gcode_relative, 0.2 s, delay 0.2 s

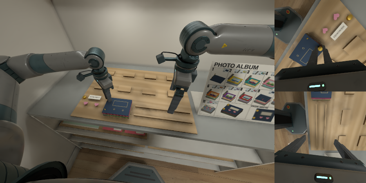R 447 -101 167, 1 0 -100, 99 -14 1, 128. L 486 240 58, 0 0 -100, 67 74 0, 20. Base. Head 9 47. Camera 134 13 529, 67 10 -73, 15 -99 0

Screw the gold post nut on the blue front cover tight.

T2 G91 G1 X0.0 Y0.0 Z0.0 A0.0 B0.0 C0.0 S12.1
